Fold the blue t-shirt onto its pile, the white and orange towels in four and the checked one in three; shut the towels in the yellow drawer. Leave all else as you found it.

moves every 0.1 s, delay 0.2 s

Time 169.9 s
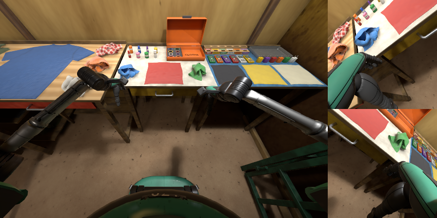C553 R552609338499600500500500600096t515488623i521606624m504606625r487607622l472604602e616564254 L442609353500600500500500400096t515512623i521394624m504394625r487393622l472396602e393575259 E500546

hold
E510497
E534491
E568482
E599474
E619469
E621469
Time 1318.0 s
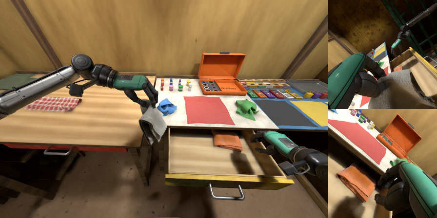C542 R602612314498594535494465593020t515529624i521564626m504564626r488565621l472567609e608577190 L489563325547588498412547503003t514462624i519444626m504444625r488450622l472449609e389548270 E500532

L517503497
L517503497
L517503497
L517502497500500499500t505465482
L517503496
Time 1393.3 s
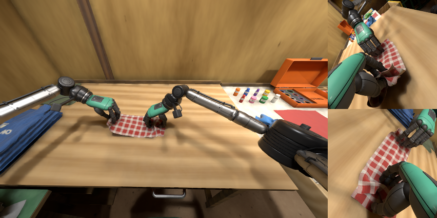C542 R489608337498600500400498502055t515508624i521578625m504578625r488579622l472581609e579564287 L440598340520598500402520502000t515455621i528448625m504445626r487452622l472450609e385550265 E500532

R503499500500500497500t500501500i500506500m500506500r500506500l500506500
R503499500500500498500i500505500m500506500r500505500l500505500
R503499500t500498501i500506500m500508500r500505500l500504499
R503499500i500504500l500503499
Ri500502500m500505500
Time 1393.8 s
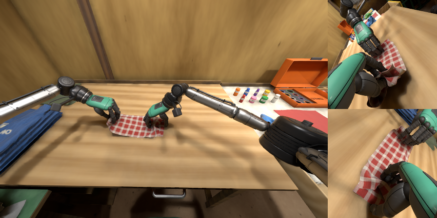C542 R491607337503600500400503502067t515505624i521587625m504587625r487587622l472590609e579562288 L439598340520598500402520502000t515455621i528448625m504445626r487452622l472450609e386550265 E500532

R501500499m500500501 Lr501501500
Rm500498500
Rm500497500
Rm500497500
Rm500497500
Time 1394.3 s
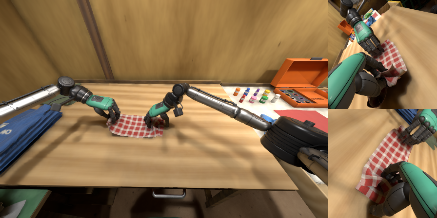C542 R492607337503600500400503502074t515503625i521591625m504592625r487590622l472593608e580562288 L439598340520598500402520502000t515455621i528448625m504445626r488452622l472450609e386550265 E500532

Rt500501500i500499500m500499500r500498500l500497501
R500499500500500501500t500500499i499500500r500501500l501500500
R499499500500500502500l500501500
R499499500500500503500
R499498500500500504500t500497500i500503500m500504500r500504500l500503499
R499497500500500505500
R499498500500500504500m500503500
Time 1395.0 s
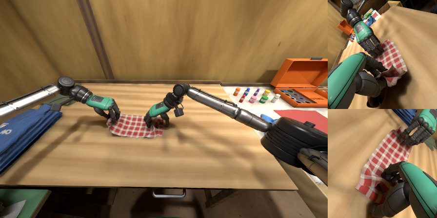C542 R492607337501600500400501502072t515503624i520591625m504590625r487591622l472592608e581562287 L439598340520598500402520502000t515455621i528448625m504445626r488452622l472450609e385550265 E500532

R498499500500500503500
hold
R498500500
R497501500t500501500i500499500m500499500r500499500l500499500
R497502499
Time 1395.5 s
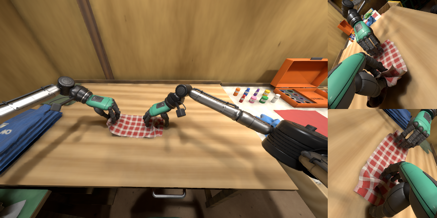C542 R491606337494600500400494502078t515500624i521593625m504594625r487594622l472595607e581564286 L439598340520598500402520502000t515455621i528448625m504445626r488452622l472450609e386550265 E500532

R498503499
R498503500
R499503500l500499501
R499503500500500499500
R499503499
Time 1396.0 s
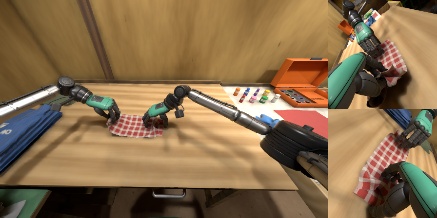C542 R489608337494600500400494502077t515501624i520592625m504593625r487593622l473594607e580564286 L439598340520598500402520502000t515455621i528448625m504445626r488452622l472450609e385550265 E500532

Rl500501500
R500503500
R500503500t500501501
hold
hold
hold
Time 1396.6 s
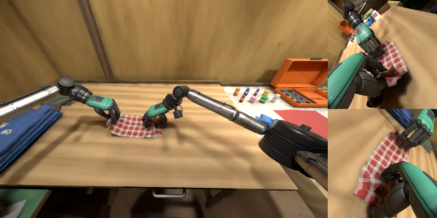C542 R489608337496600500400496502077t515500624i520592625m504592625r487593622l473593608e580564287 L439598340520598500402520502000t515455621i528448625m504445626r488452622l472450609e385550265 E500532

Rt500502500
Rt501500500r500497500l500499501
R499503500t500506500i500496500m500498500r500493500l500496501
R498503500t501516501i500491501m500495500
R498503500t501530499i500485500m500492500l500497501
R498503500t501531498i500486499m500491499r500497500l500497500
R497504500t502535494i500484498m500489499r500496500l500495500
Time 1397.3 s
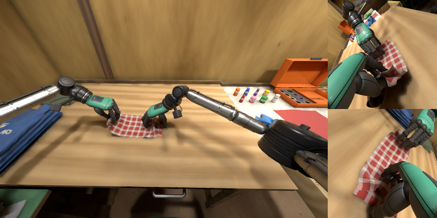C542 R488608337496600500400496502074t515501624i520589626m504591625r487588622l473590609e579564287 L439598340520598500402520502000t515455621i528448625m504445626r488452622l472450609e385550265 E500532

R497504500500500502500t502526493i500484497m500485498r500491500l500491500
R498503500t501510497i500488498m500487499r500486500l500487500
R499502500t500498500i500494499m500492500r500490500l500491500
Rt499486504i500505501m500502501r500499500l500499500
R499502500t498481504i501509502m500505501l500504500
